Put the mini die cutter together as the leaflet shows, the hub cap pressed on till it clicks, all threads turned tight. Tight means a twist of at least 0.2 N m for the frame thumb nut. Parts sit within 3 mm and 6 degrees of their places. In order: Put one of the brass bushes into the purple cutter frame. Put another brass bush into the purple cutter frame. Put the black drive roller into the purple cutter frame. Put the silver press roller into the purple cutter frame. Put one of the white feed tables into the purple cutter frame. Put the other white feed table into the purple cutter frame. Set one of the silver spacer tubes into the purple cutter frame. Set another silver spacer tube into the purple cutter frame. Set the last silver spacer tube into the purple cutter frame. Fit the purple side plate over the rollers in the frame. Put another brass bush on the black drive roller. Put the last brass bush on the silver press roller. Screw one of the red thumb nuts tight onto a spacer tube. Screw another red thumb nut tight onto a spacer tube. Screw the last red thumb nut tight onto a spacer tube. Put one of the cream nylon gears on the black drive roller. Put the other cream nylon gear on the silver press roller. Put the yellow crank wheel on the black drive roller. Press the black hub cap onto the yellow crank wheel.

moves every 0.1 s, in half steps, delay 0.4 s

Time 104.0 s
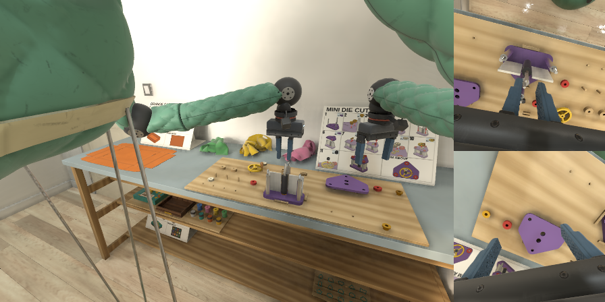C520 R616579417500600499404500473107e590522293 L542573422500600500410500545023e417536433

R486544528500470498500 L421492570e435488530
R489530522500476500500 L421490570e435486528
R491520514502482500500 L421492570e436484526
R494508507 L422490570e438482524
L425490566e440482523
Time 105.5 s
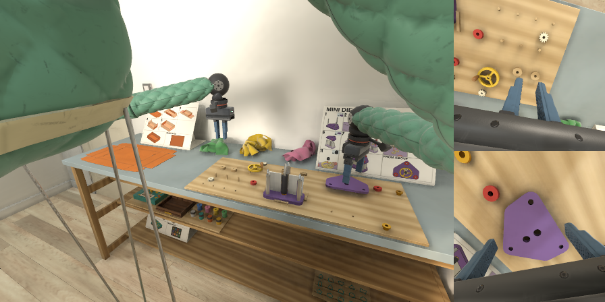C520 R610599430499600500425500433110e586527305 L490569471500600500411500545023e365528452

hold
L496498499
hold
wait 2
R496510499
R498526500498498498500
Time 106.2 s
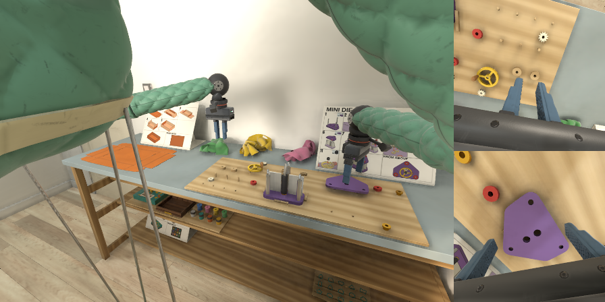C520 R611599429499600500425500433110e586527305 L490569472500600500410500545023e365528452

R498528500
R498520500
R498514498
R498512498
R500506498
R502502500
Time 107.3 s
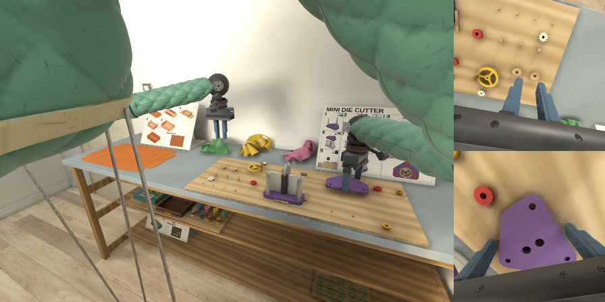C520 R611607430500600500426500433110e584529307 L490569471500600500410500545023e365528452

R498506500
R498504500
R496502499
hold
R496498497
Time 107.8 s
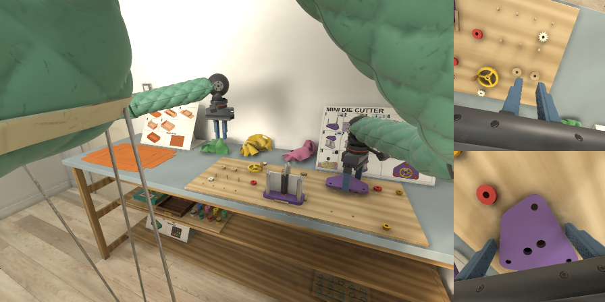C520 R612608431500600500426500433110e584529309 L490569471500600500410500545023e365528452

R498496498500500500489
hold
hold
hold
hold
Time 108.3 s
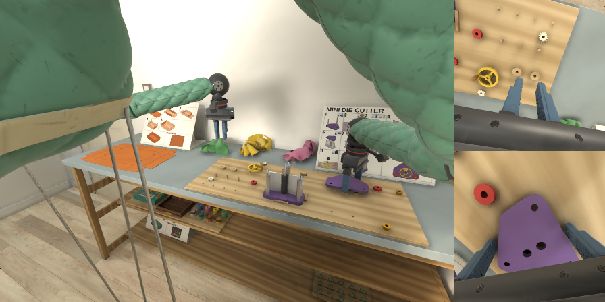C520 R612609431500600500426500433110e583530309 L490569471500600500410500545023e365528452

R498496500502500500493
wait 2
R496480499
R492462498
R476444495
R457436491
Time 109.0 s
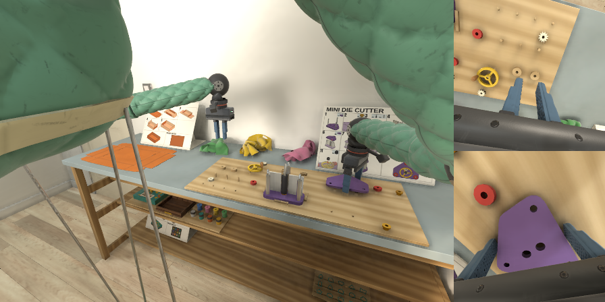C520 R612609431500600500426500433105e583530309 L490569471500600500410500545023e365528452

R433432488
R415434487
R405438485
R406438483
R403436484500498502500
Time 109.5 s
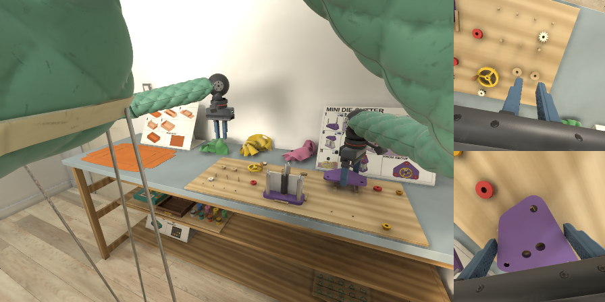C520 R607600430500600500426500433105e585528305 L490569472500600500410500545023e365528452

R403440484
R401446484
R397458483e480522510
R397474483498498500500
R399488484
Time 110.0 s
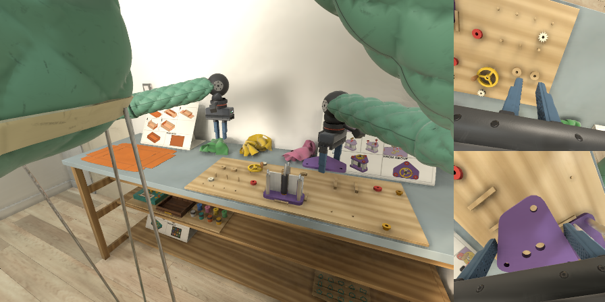C520 R584584426500600501426501432105e586527299 L490569471500600500410500545023e365528452

R419494488
R440496492
R466496495
hold
hold
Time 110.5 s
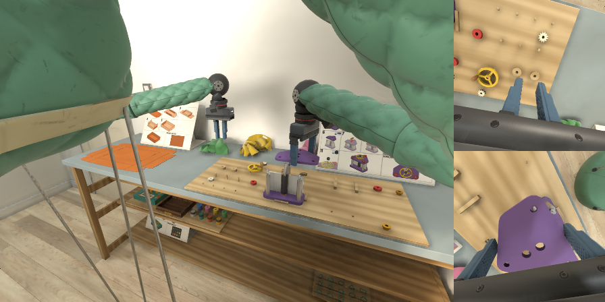C520 R558576422501600500427500431105e582531298 L490569471500600500410500545023e365528452

R498494498502500500500
hold
hold
R496512499
R496530501
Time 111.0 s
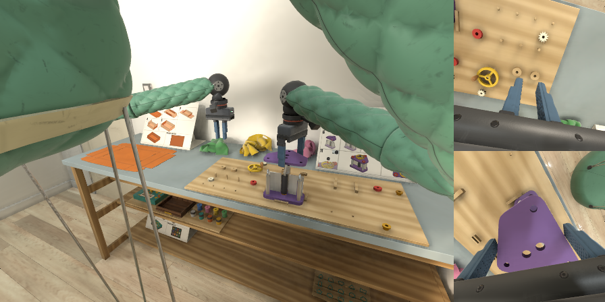C520 R551576421500600500427500431105e580534299 L490569471500600500410500545023e366528452

R496536499
R498528500
R496522499
R496514499
hold
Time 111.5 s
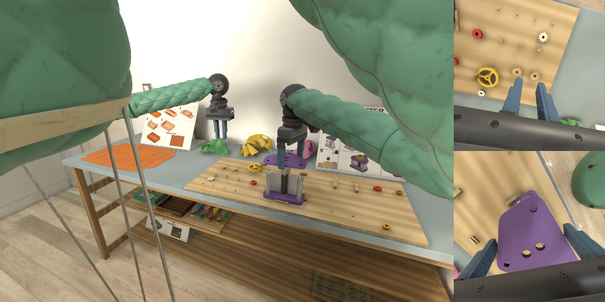C520 R551580421500600500427500431105e579534298 L490569471500600500410500545023e365528452

hold
hold
R498506498
R498518498
R498520500
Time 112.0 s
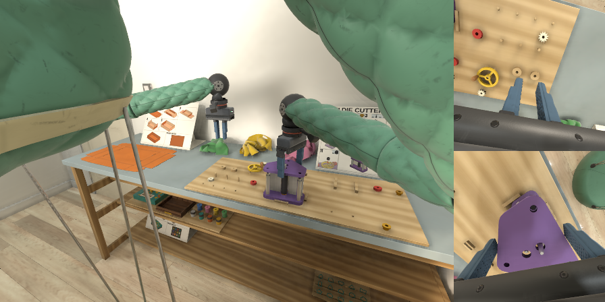C520 R550586421500600500427500431105e578536297 L490569471500600500410500545023e366528452

R498512500
hold
R496500497
hold
hold
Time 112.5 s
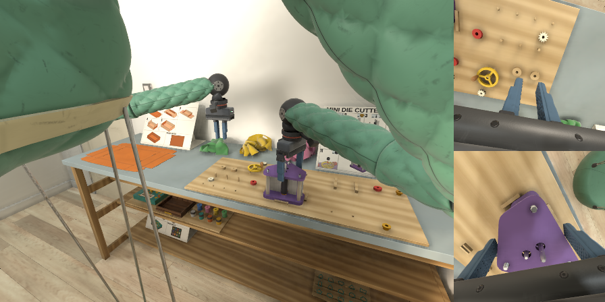C520 R551590421500600500427500431105e577536297 L490569471500600500410500545023e366528452

R498496500
hold
hold
R498498500
hold
hold
R498498500500500500510
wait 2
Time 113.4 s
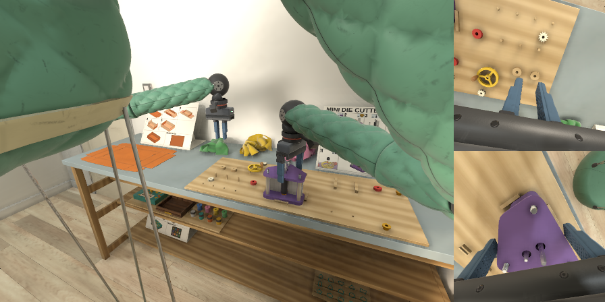C520 R551590421500600500427500431105e577537297 L490569471500600500410500545023e366528452

hold
hold
hold
hold
hold
hold
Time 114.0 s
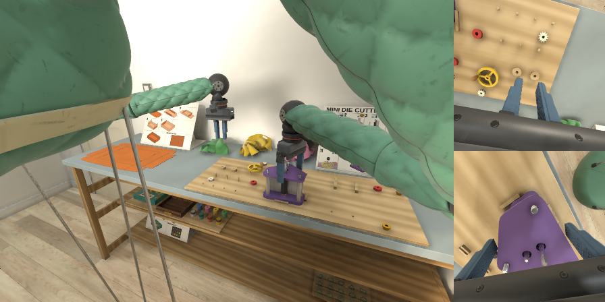C520 R551591421499600500427500431110e577537297 L490569471500600500410500545023e366528452

R498496498
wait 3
R496482499
R498468498
R508458491500506498500
R516458483500512498500
R529468469500520500500
R543482458500530500500e505494464
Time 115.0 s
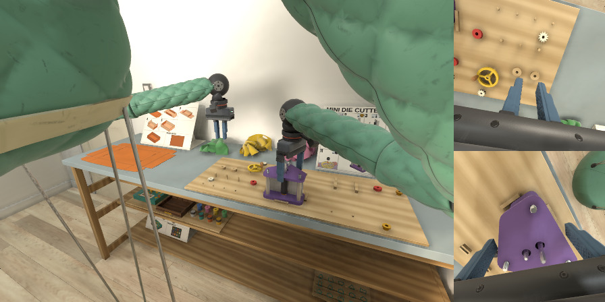C520 R550589421499600500427500431110e577537297 L490569471500600500410500545023e366528452

R553492452500534500500e503494456
R557498448500538500460
R559506449500538500460
R557516448498538500460
R558522446498538500460 L496498499
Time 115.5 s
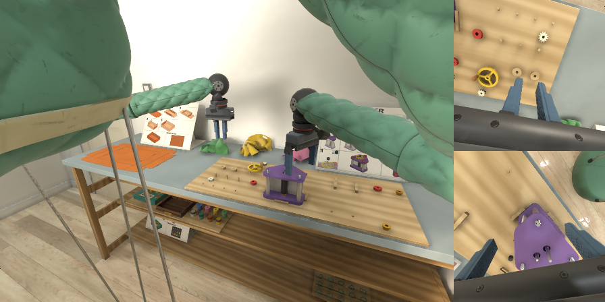C520 R559581414500600500416500446110e580533290 L490569471500600500410500545023e366528452

R558526446500538500464
R558526446500538498500
R560524447500538498500
R558524446500538500500e487502465
R557526448500538500500
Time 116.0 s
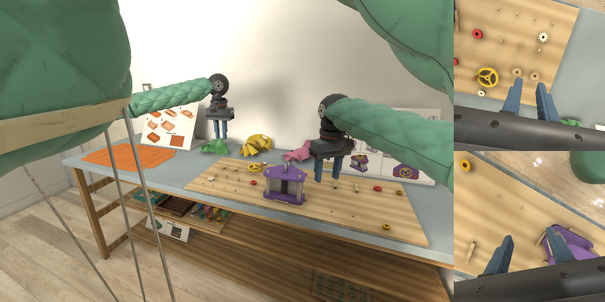C520 R575586400499600500402499478043e581529275 L490569471500600500410500545023e365528452

R558528446498538498500
R560526447498538498500
R557524448500538498500
R550522453500534500500
R540518463500526500500
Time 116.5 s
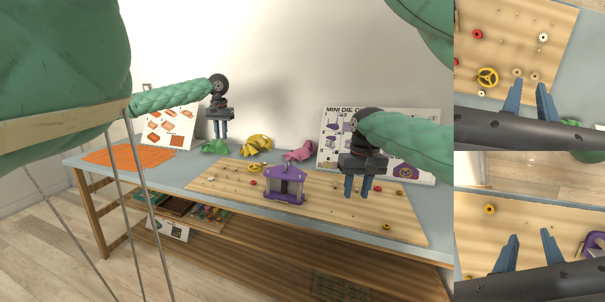C520 R591593386499600500401499513036e579527262 L490569471500600500410500545023e365528452

R528512473500520498500
R513504484500512498500
hold
R498496500
hold
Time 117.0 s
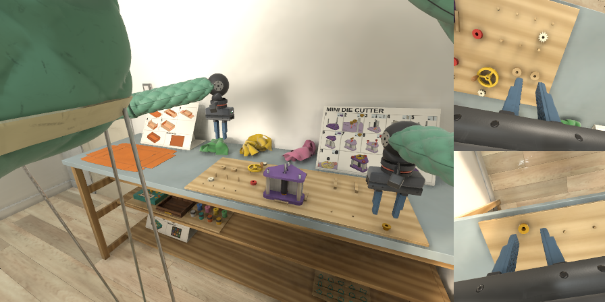C520 R605600375499600500409500542036e576526253 L490569471500600500410500545023e365528452

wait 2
R500518500
R500538502
R500540502
R500526502
R498512500
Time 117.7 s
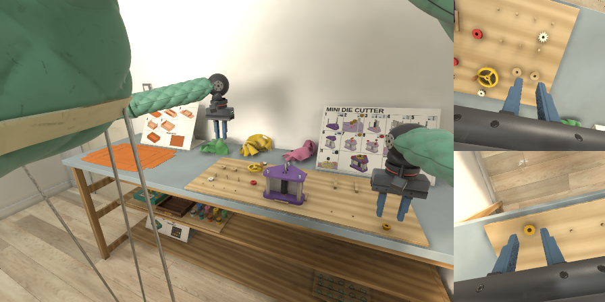C520 R606601374500600500411500545036e575526252 L490569471500600500410500545023e365528452

hold
hold
R498496500500500500464
hold
hold
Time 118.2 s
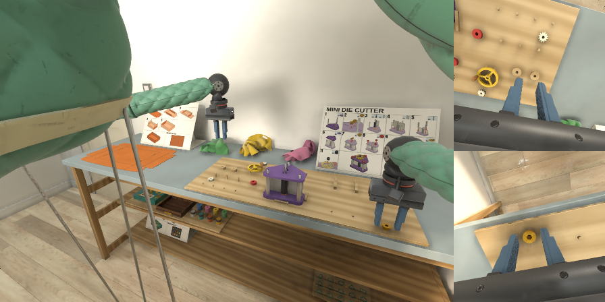C520 R606609374500600500411500545036e573530254 L490569471500600500410500545023e365528452

hold
hold
R496496497
hold
hold
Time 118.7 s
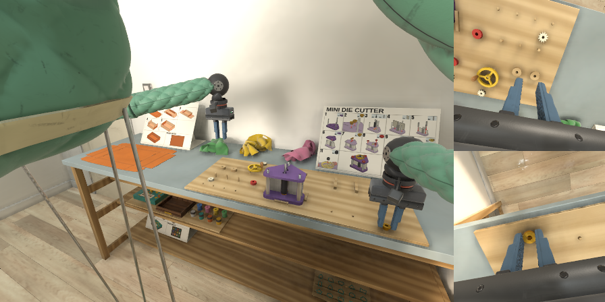C520 R606609374500600500411500545020e573530254 L490569471500600500410500545023e365528452

hold
R493470505
R483446511
R464440525
R443448539
R428448553
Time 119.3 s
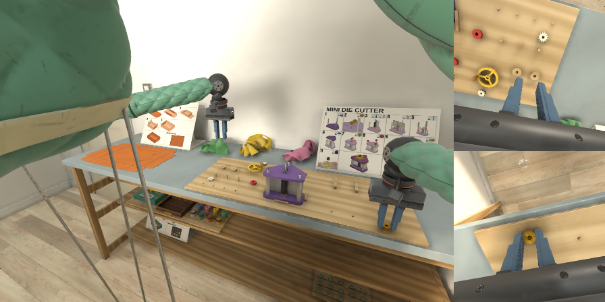C520 R606609374500600500411500545019e573530254 L490569471500600500410500545023e365528452

R426450554
R423450558
R421450557e485538562
R421448557
R421450557
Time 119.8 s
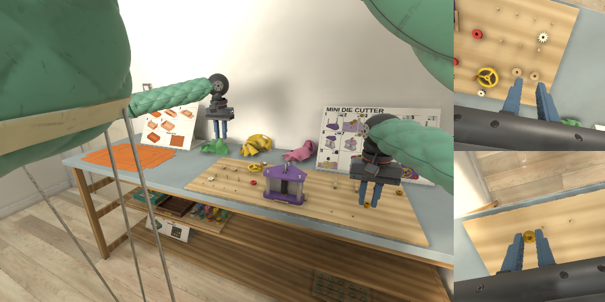C520 R594595384500600500411500545019e574531258 L490569471500600500410500545023e365528452

R421450559
R421454559
R419458559
R416462560e503508584
R421466557e528484583
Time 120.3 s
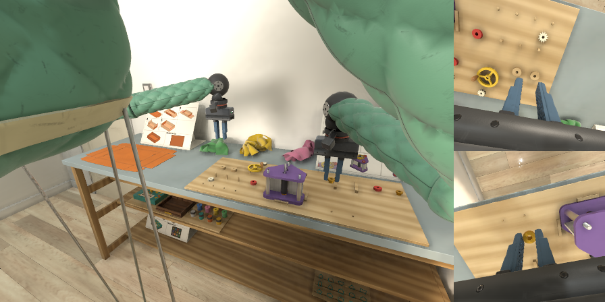C520 R573582400500600500411500545019e571539272 L490569471500600500410500545023e365528452

R428470555e531478580
R443478541e521484566
R458482528e520482551
R475490513e514488533
R491494504
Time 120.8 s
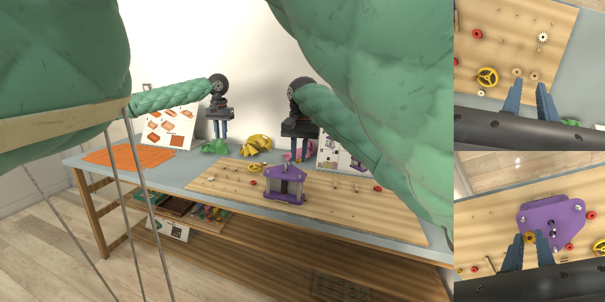C520 R553573416501600500411501545019e571542291 L490569471500600500410500545023e366528452

hold
hold
R496516497
R497532495
R499532496
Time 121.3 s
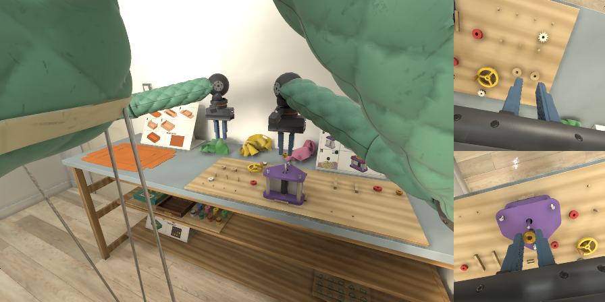C520 R546570421500600500411500545019e575538301 L490569471500600500411500545023e366528452

R498522498
R498510498
hold
hold
hold
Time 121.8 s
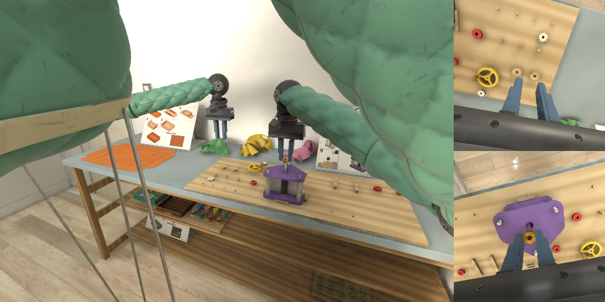C520 R546576421500600500411500545019e575539299 L490569471500600500410500545023e365528452

R496516499
R496536499
R498536500
R498524500
R498512502
R496506501
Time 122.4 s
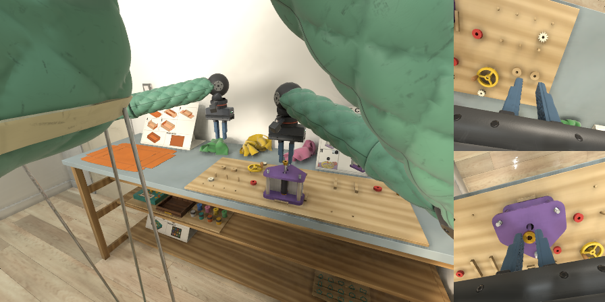C520 R546578421500600500411500545019e574540299 L490569471500600500410500545023e366528452

R496502501
R496502499
hold
hold
hold
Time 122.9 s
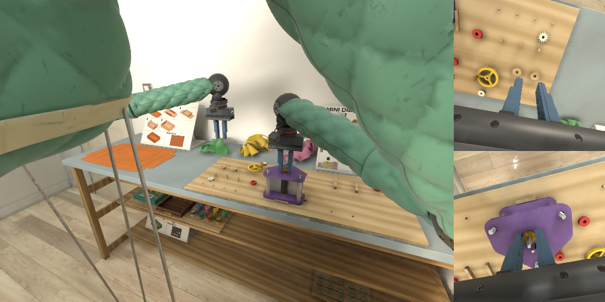C520 R546585421500600500411500545019e572541298 L490569471500600500410500545023e366528452

R498502500
R498506500
hold
hold
hold
R498496498500500500510
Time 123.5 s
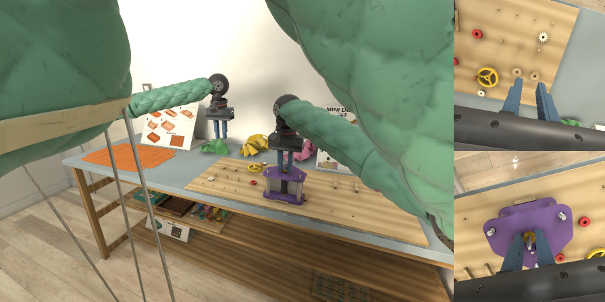C520 R546586421500600500411500545019e572541298 L490569471500600500410500545023e366528452

hold
hold
R496498499
hold
hold
hold
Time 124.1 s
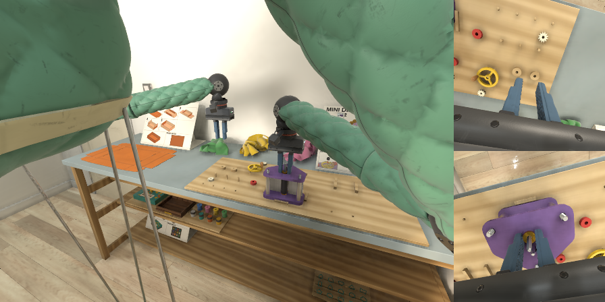C520 R546587421500600500411500545023e572541298 L490569471500600500410500545023e366528452

R498466500
R502438498
R519434498
R537456497
R564482495
R587502495
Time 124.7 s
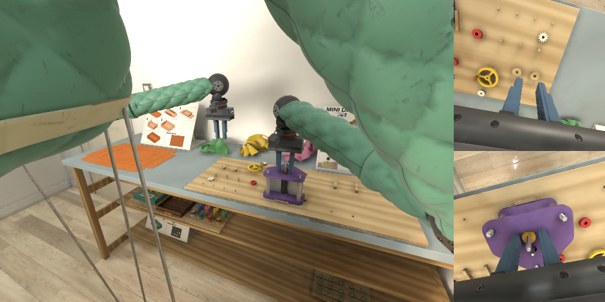C520 R546585421500600500411500545029e572541298 L490569471500600500410500545023e366528452

R602514492
R602522492500500498507
R606524493
R603524494
R606524493
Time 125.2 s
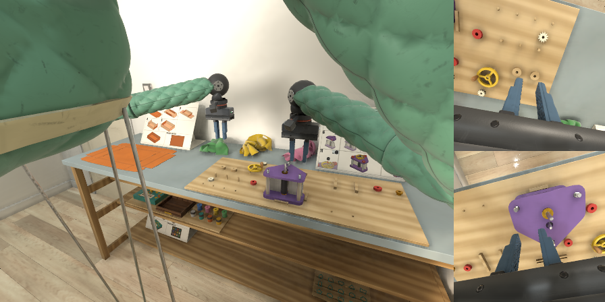C520 R559577421500600500411500545029e579535296 L490569471500600500410500545023e366528452

R604524493
R607526493
R606524493
R607524493
R606526493
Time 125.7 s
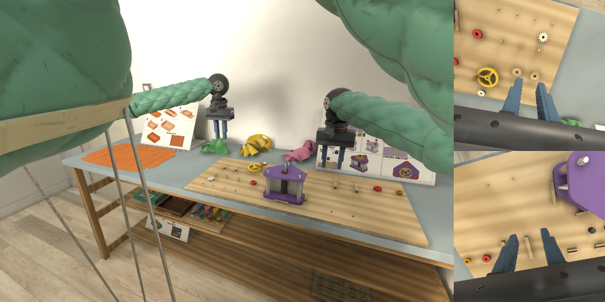C520 R587584419500600500410500545036e585528292 L490569471500600500410500545023e365528452

R604526493
R604526493
R599526494
R591524494
R572518496
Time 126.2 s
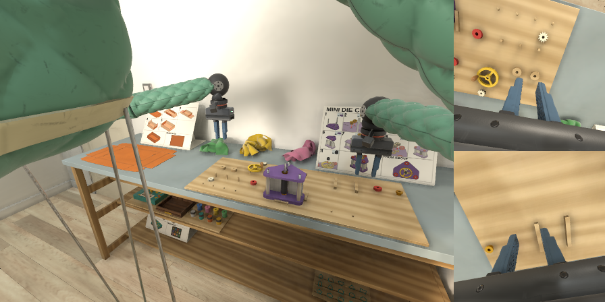C520 R616592417500600500411500545036e588524294 L490569471500600500410500545023e365528452

R552512496
R525504497
R507498497
hold
R496496499500500500500
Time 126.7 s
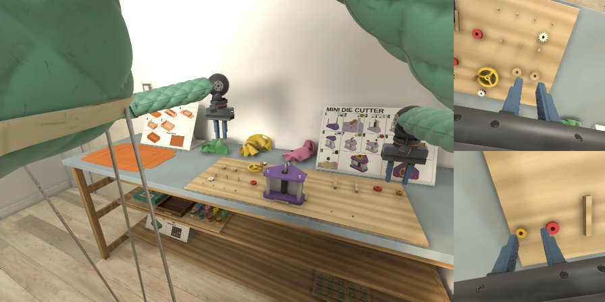C520 R642599416500600500411500545036e590522301 L490569471500600500410500545023e365528452

R496500499
R498518500
R498538500
R496540499
R496526499
